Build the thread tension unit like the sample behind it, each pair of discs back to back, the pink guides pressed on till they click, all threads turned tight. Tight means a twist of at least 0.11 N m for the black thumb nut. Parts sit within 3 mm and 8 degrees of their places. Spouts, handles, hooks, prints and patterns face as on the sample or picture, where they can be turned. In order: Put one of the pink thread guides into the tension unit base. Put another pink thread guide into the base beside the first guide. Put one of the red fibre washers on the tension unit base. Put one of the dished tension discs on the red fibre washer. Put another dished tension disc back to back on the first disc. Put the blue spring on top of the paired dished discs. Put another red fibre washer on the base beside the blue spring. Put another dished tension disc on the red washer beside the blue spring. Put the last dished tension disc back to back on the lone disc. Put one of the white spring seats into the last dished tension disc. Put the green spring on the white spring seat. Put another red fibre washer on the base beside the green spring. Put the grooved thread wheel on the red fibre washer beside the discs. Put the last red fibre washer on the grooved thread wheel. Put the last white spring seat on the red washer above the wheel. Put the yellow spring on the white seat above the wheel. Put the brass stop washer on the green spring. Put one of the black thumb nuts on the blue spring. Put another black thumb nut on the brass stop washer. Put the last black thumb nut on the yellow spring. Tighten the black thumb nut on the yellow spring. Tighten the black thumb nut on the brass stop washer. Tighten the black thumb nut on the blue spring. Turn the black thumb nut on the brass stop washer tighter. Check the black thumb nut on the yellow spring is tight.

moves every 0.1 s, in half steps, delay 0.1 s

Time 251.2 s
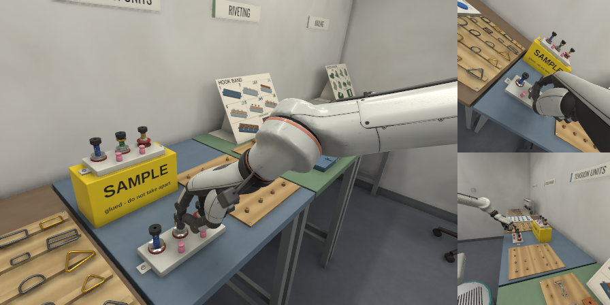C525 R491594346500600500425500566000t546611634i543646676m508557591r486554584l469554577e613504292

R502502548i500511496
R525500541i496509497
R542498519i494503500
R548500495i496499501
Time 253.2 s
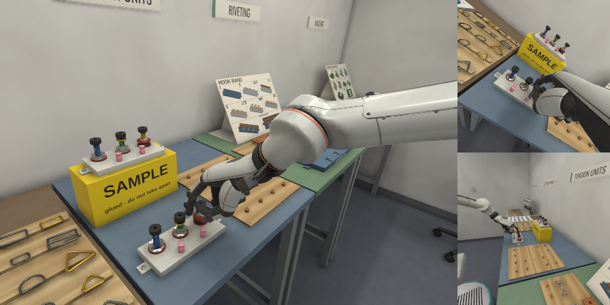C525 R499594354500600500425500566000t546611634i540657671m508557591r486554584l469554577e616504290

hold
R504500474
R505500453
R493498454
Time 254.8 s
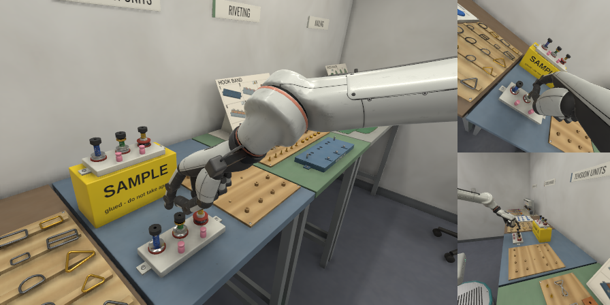C525 R488586346500600500425500566000t546611634i541657672m508557591r486554584l469554577e612504293

R499546483
R501532499
R501512501
hold
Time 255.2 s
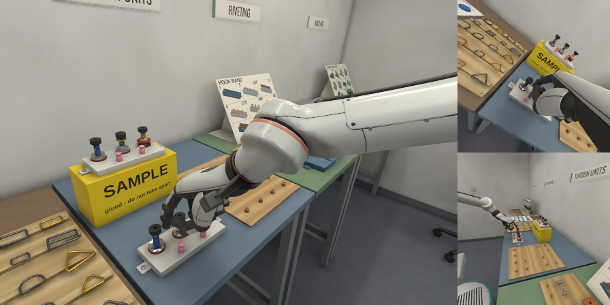C525 R488594342500600500425500566000t546611634i541656672m508557591r486554584l469554577e611504293

hold
R506498476
R507498453
R496500451
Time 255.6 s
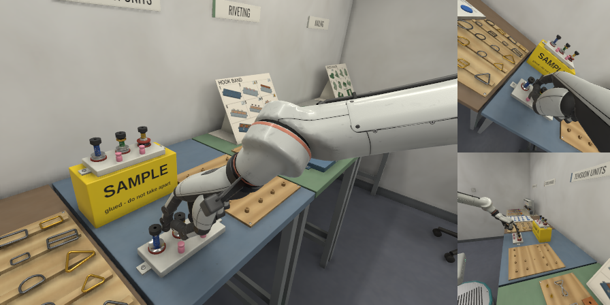C525 R489594337500600500426501567000t546611634i539656672m508557591r486554584l469554577e614504293

R477500463
R464500486
R458498508i502501499
R465500530i502506498
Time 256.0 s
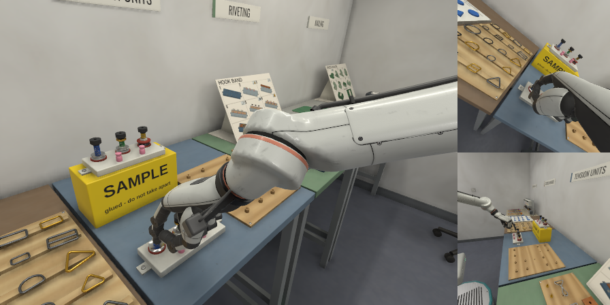C525 R482594333501600500425500566000t546611634i542650674m508557591r486554584l469554577e608504295

R478502545i500507497
R502500545i498508497
R525498538
R541498518i495500501
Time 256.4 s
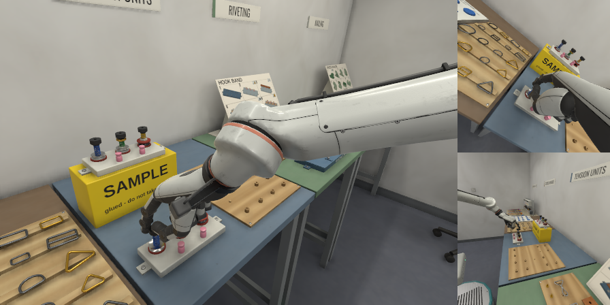C525 R481594341501600499425501566000t546611634i544662670m508557591r486554584l469554577e605504295

R547498496i496499501
R540500474i497496502
R523500462i499494502
R501500460i501493503
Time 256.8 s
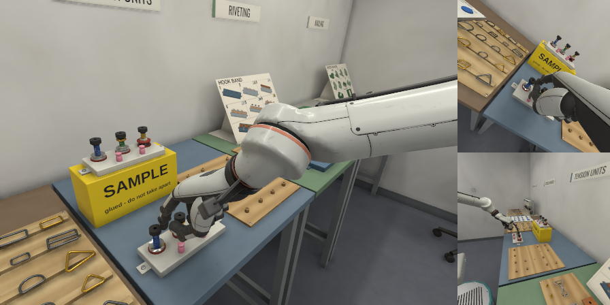C525 R488594337500600500426500567000t546611634i536661670m508557591r486554584l469554577e614504293

R480498466i502493503
R464502484
R456502507i504499500
R463500529i504503499
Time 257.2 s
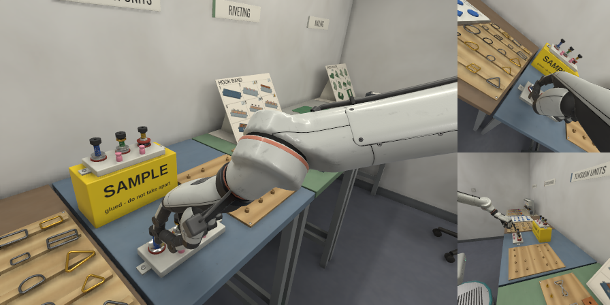C525 R482594333500600500425500567000t546611634i539646676m508557591r486554584l469554577e608504294

R478502545i503506498
R504500547i499507498
R526500540i499507497
R544498520i497503499
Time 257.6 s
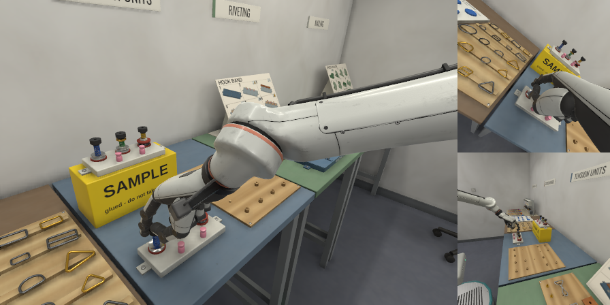C525 R480594339501600500424501565000t546611634i547658671m508557591r486554584l469554577e604504295

R550498499i495498501
R541500475i494496502
R526500459i496491504
R501500457i500493503
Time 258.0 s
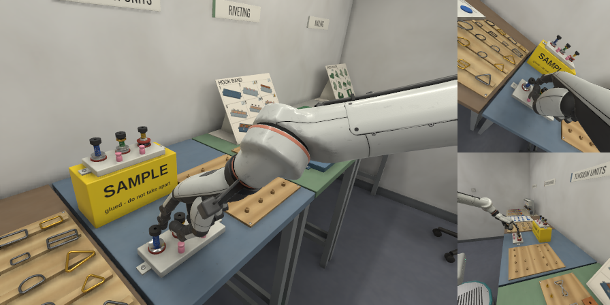C525 R488594337500600500426500567000t546611634i537662670m508557591r486554584l469554577e613504293

R480500466i502493503
R464502484i503497501
R456502507i503499500
R466500529i504504499
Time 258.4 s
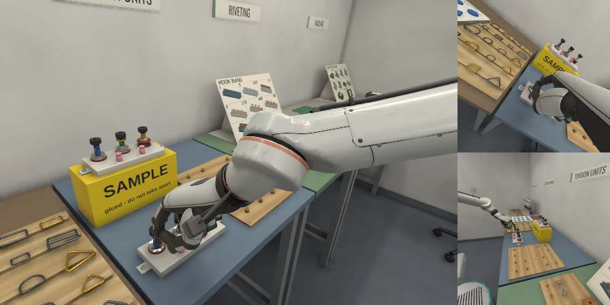C525 R482594332500600500425500567000t546611634i539646675m508557591r486554584l469554577e608504295

R478502545i503507498
R502500548i499507498
R526500543i498507498
R549500526i497502499
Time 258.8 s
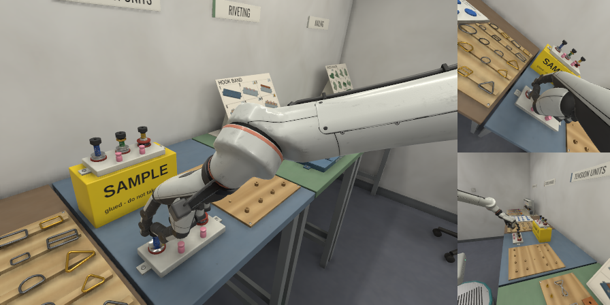C525 R480594341501600500424501565000t546611634i546660670m508557591r486554584l469554577e605504295

R557500508i495497501
R540498501i496495502
Ri497496502
Ri499498501
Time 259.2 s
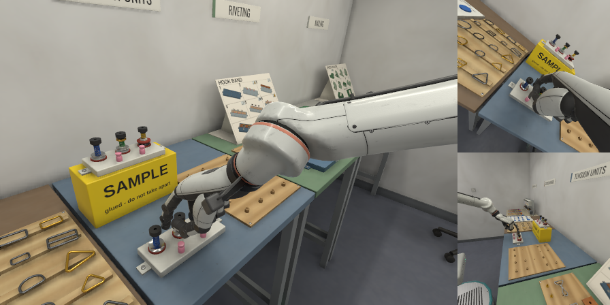C525 R488594342500600500425500566000t546611634i540657672m508557591r486554584l469554577e612504293

hold
Ri501500500
R503500500i501500500
R503500497
R504498477
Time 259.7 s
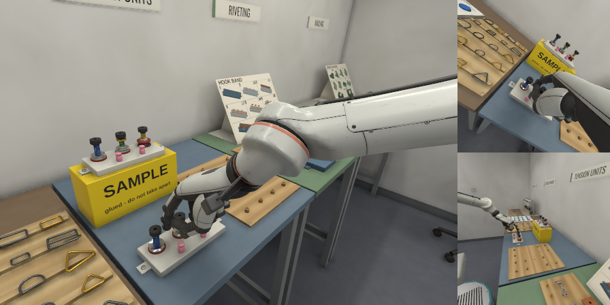C525 R488594341500600500425501566000t546611634i541656672m508557591r486554584l469554577e612504293

R505498456
R493498454
R477498466
R463500488
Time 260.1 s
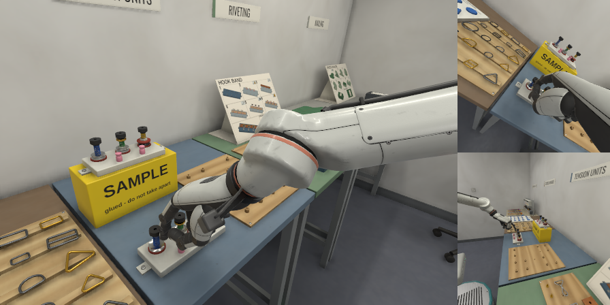C525 R487594333500600500426500567000t546611634i540654673m508557591r486554584l469554577e612504294

R458500508
R466500529i501506498
R480502544i500508497
R504500547i498508497
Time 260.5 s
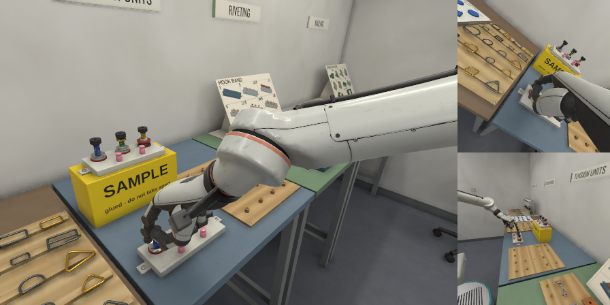C525 R479595336501600500424501565000t546611634i545655673m508557591r486554584l469554577e604504295

R526500540i496505498
R541498518i495500501
R547496499i496498501
R541488491
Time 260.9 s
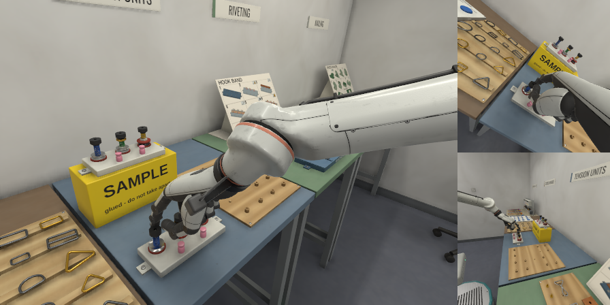C525 R486594341500600499425501566000t546611634i540663670m508557591r486554584l469554577e610504294

R529476494i499495502
R515464498i501496502
R506458500
R501462501
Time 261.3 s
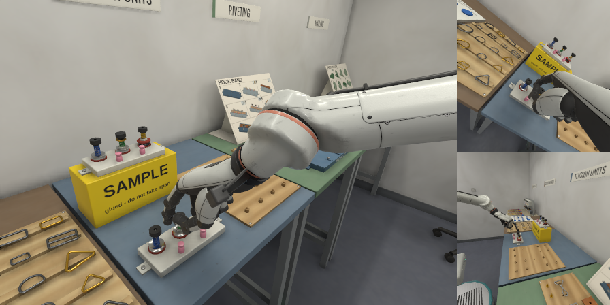C525 R489588340500600500425500566000t546611634i540657672m508557591r486554584l469554577e615504292

R501468501i501499500
R501482501
hold
hold
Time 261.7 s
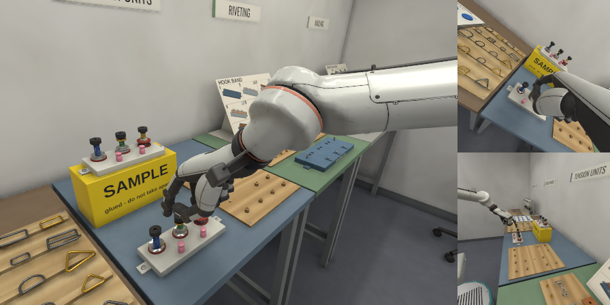C525 R489583340500600500425500566000t546611634i541656672m508557591r486554584l469554577e616504292

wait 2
Rt500497503
Rt498478522i498498502m500497516
Rt491438543i495495504m499515557r500500502l500500501
Rt483402541i493489506m500560581r500501504l501501504
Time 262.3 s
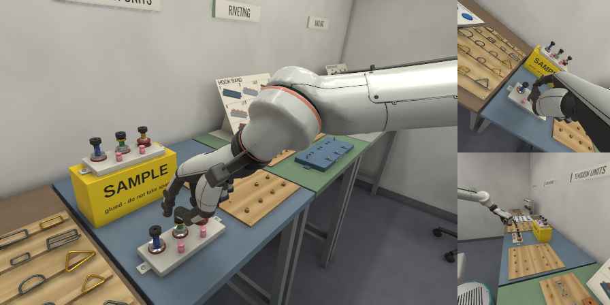C525 R489584340500600500425501566000t544589657i539655674m508554612r486554584l469554577e615504292

Rt482408522i495494503m501590566r500503509
Rt484437501m502576529l501500503
Rt490465494m502537505l501500502
Rm501514499l501500502
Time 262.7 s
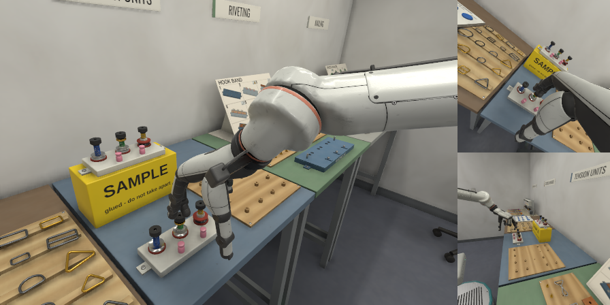C525 R489584340500600500425501566132t524493678i534649677m509644678r486556592l470554582e615504292

Rr499501501
Rm500504499l500501502
R499498501t500507501i500497501m500497500
R489498503t500513501i500491501m500490500
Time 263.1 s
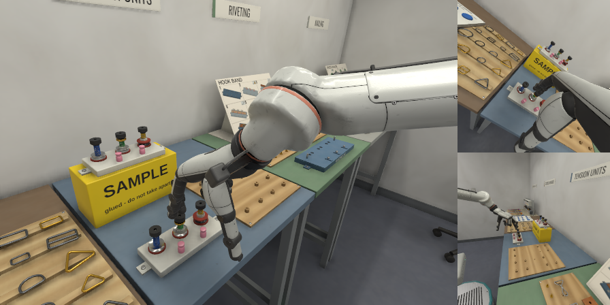C525 R489583340500600500425501566136t522486676i534648677m509649678r486557594l470555584e615504292

R479500508500498500500t500515501i500489501m500488500
R475502510500486500500t500512500i500489500m500488500
R475500510500474500500t500512500i500490500m500488500
R474500508499462501500t499513500i500489500m500488500
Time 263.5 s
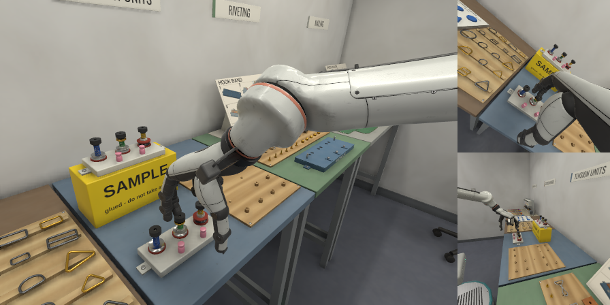C525 R484584342501600500419501558108t522504677i534634678m509633678r486557594l470555584e610504294

R469500510499454501500t500514500i500489500m500488500
R471500511500452503500t500512500i500490500m500488500
R474498511500452503500t500510500i500489500m500488500
R475498510499450501500t500509500i500489500m500488500
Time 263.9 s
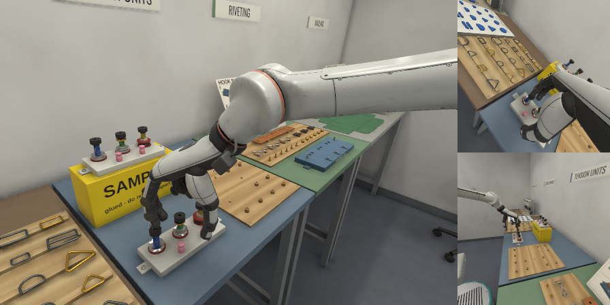C525 R477584344501600500404501526078t521520677i534620678m509618678r486557594l470555584e603504297

R474500508499448501500t500508500i500489500m500488500
R472500510497448503500t500508500i500488500m500488500
R472500510497448503500t500508500i500488500m500488500
R472500510499448501500t500509500i500487500m500488500
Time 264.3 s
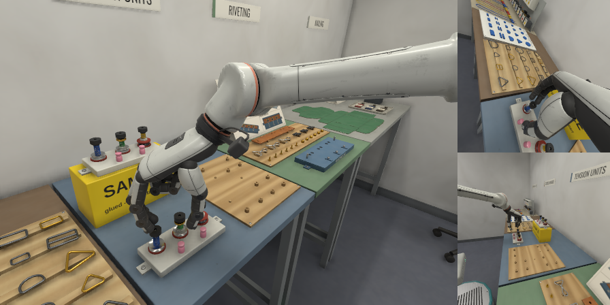C525 R471584346501600500401501486053t521529677i534605678m509602678r486557594l470555584e591506304

R475500510499452501500t500509500i500487500m500489500
R476502508499458501500t500510500i500494500m500495500
R478504507497466500500t500503500i500494500m500496500
R482506505497472500500t500504500
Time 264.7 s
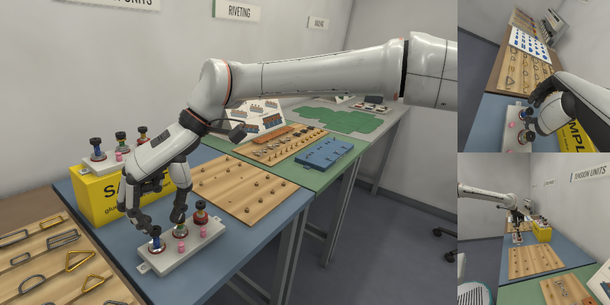C525 R465585347500600500411500455032t522540677i534594678m509593678r486557594l470555584e579510312

R489510503499478501500t500501499i500496499m500497499
R494514503500486500500t500507499i499496499m500496499r500500497l501501498
R499518501t500501500i500501500m500501500r501500500l501500500
R500520500i500502500r500500501
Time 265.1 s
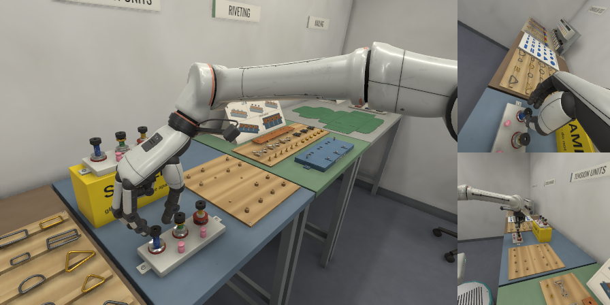C525 R463588348500600500416500445024t522543676i533589678m509589677r486557592l470556583e575512315

R501522499m500502501
R503516500
hold
hold
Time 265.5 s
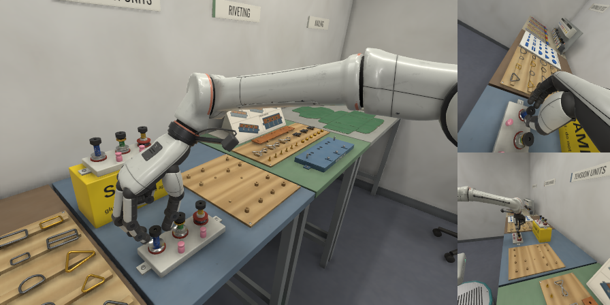C525 R463592348501600500416500445028t521542677i534591678m509591678r486557594l470555584e574513316

hold
Rt500501500m500499500
Rt500506500i500496500m500494500
hold
Rt500505500i500496500m500494500
Rt500499499i500496500m500498499
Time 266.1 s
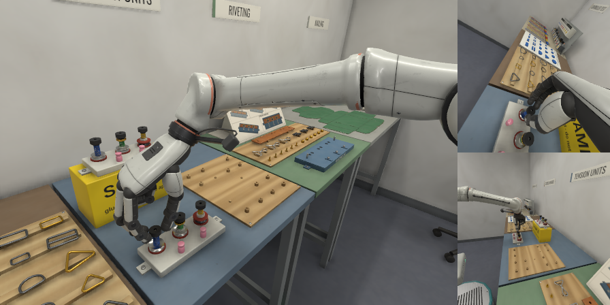C525 R463592348501600500416500445021t521545677i534588678m509586678r486557594l470555584e574512316

R501498499i500496500m500499499
Ri500496500
Rt500502500i500501500
Rt501513497i499496498m499494497r500500498l500501498
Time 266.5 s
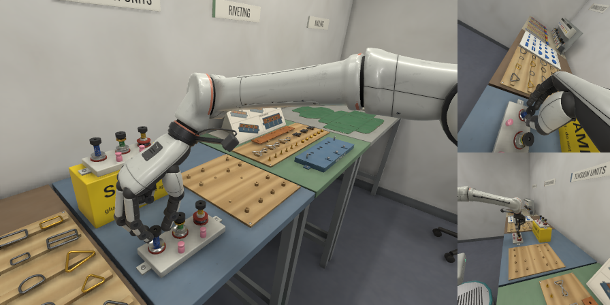C525 R463592348501600500416500445021t521544676i534585678m509586678r486557594l470555584e574513316

Rt502524493i498491496m499489495r500500496l501500496
Rt503530490i498487495m499486494r500500496l501501496
R500496500499506501500r500500496l501501496
R500496500499518501500t502524492i498490497m500488496r500500496l501501496
R501496499500528500500t502527490i498488496m500487494r500501496
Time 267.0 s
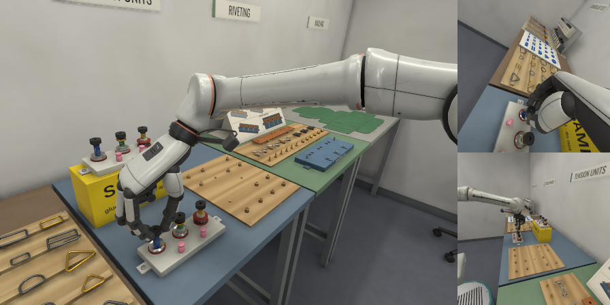C525 R463592348500600499414500448015t522547676i534583677m509584677r486557589l470556579e576512315

R501496499501532501500m499487494r500501496l500501497
R501498499501532501500r500501496l500501497
R500496500501532501500t504527490i497489496r500501496l500501497
R500496500501532501500
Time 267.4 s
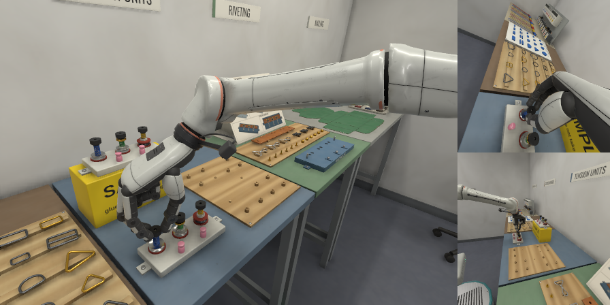C525 R463592348500600499405500470015t519547676i534582677m508584677r486558584l470558575e581509310

R500496500501534501500t506527490r500501497l500501498
R500496500501536501500
R500496500501536501500r499502498l500501498
R500496500501536499500
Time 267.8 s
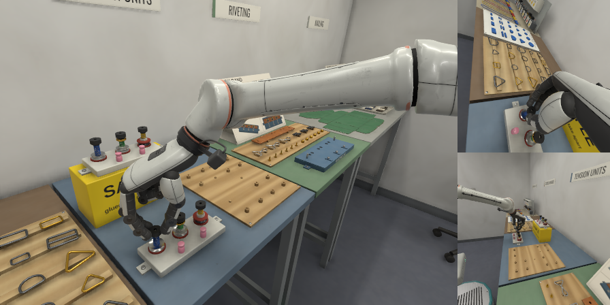C525 R463592348500600499400500496015t519547676i534583677m508584677r486559581l469559573e586507306

R500496500501536499500
R501496501501538501500
R501496501501538501500
R501496501503538500500t509527491r500501499
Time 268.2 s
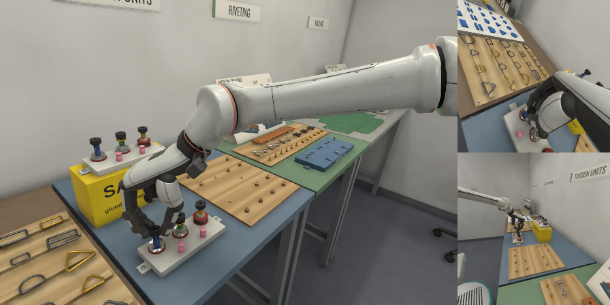C525 R463592348500600498403500524015t518547675i534582677m508584677r486560580l469559572e589506303

R501496501503538500500
R500496503503538500500
R500496503501538499500
R500496500500540500500
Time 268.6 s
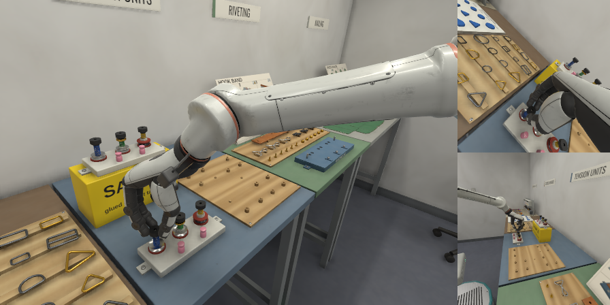C525 R463592348500600499413500550015t518547676i534582677m508584677r486561579l469559572e590506301

R500496500500540500500
R500496500501538499500t512527491m500488495
R500496500501538499500
R500498500501538499500
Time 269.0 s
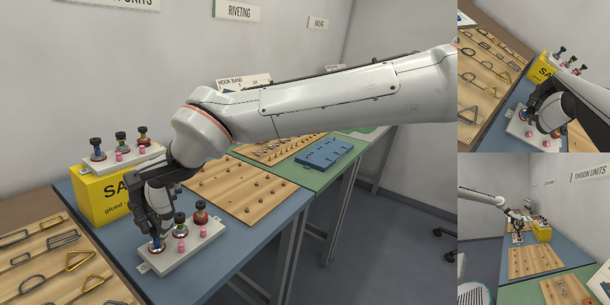C525 R463592348500600499431501572014t516548675i534582677m508583677r486561579l469559572e587506300

R500496500501538499500t514527491i497488496
R500496500501536499500
R500498500500536500500
R500498500499536499500t515528490
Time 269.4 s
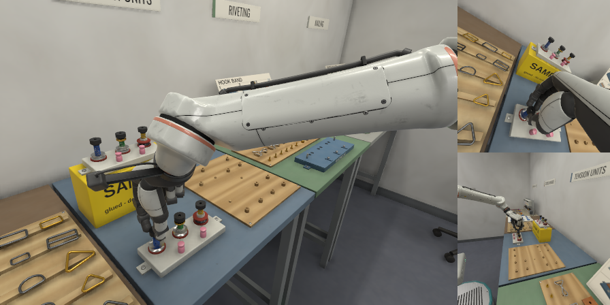C525 R463592348500600500453500588014t516547676i534582677m508583677r486561579l469559572e582507300

R501498501499536499500
R500498500500534497500
R500498500500532497500
R501498501499534499500t517528490i497488495
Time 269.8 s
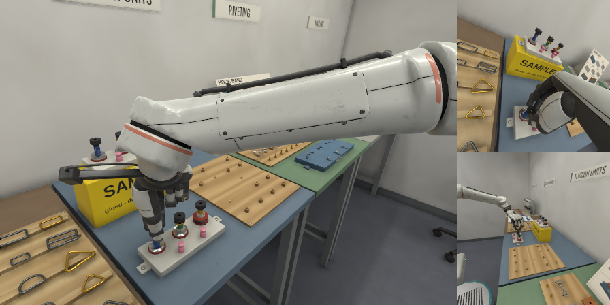C525 R463592348500600500476500597015t517547676i534582677m508584678r486561579l469559572e576509300

R503498503499532499500t509527490m500486493
R504498501500524497500
Rt496521492m499484492
Rt491514495i498492497m499484492
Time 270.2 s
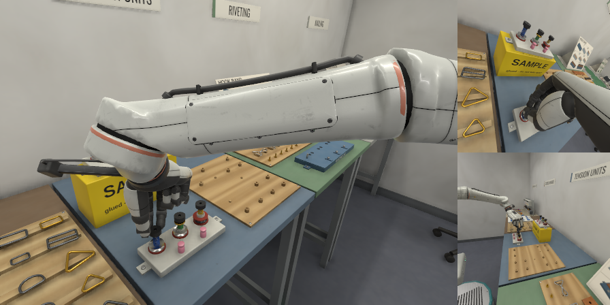C525 R462592348500600500495500600003t535558673i533579676m509585678r486561579l469559572e571512300

hold
Rt494512496
Rt495506498i499497499m500492497
Rt500501500i501500500m499500500
Rt500499500i500501500m500501500
Rt500499500i500501500m500501500
Rt499498499i499501499m500502499
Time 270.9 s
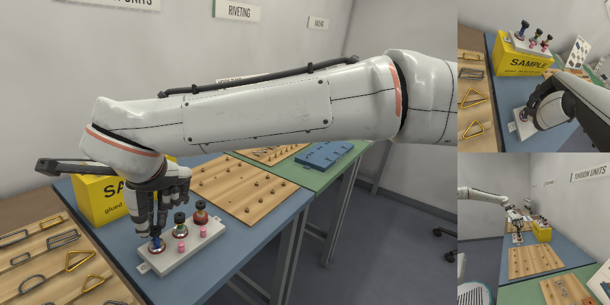C525 R462591348500600500495500600007t536556674i533581677m508587678r486561579l469559572e571511300

Rt498497499i500502499m500503499
Rt498496500i500502499
Rm500502500
R504494501t498498501i499501500
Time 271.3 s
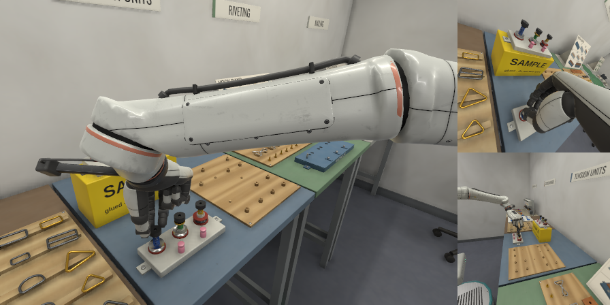C525 R463591348501600500496500600013t536552673i533584676m508589677r486561579l469559572e571512300

R504482501500498500500r501500500l499500500
R503474500500484500500
R503474500500466500500t497499501i501501501r500499502l500499502
R506478505499452501500t493495502i501504501m500501500r499499505l501499504
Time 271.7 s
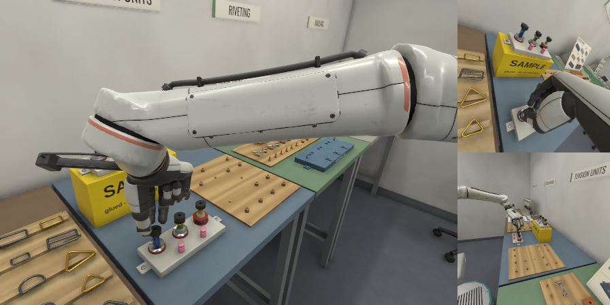C525 R463588348501600500487500599015t534551674i532585676m508590677r487561579l468559572e575510300

R510480509499440501500t491494502i501504501r499498505l502498508
R515486513499434501500t492494502i500504501r500498509l501499505
R518492513499432501500t494496501i500503501m501501500r500499506
R516496515500436503500t497497501r500500505l500500502
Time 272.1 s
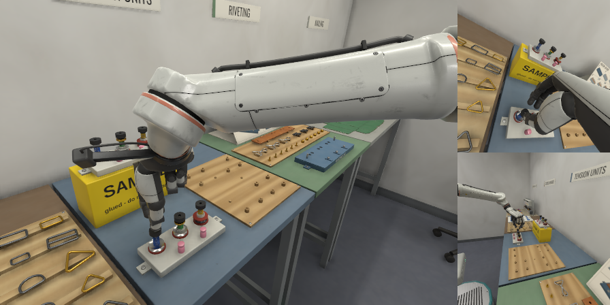C525 R464585350502600499450501587024t525545676i533589677m508591677r486558586l469557578e584507300

R515498513500442503500t498498500r500500503l500500502
R515498513499446501500r500500503l500500502
R513498512499450501500l501500502
R512498511497452503500r500499502l501500502
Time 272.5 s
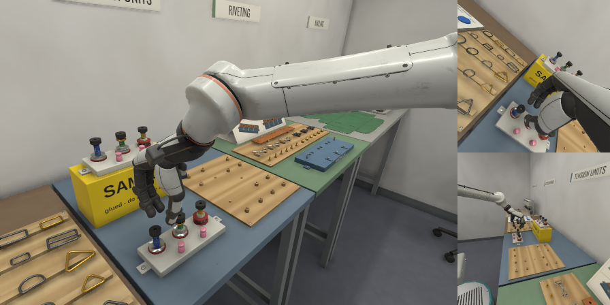C525 R467585353502600500414501552028t522542676i533591678m509591677r486558592l469557581e592505301

R512498511497452503500l501500502
R512498514499452501500l500499502
R512500514499452501500
R512500511499448501500
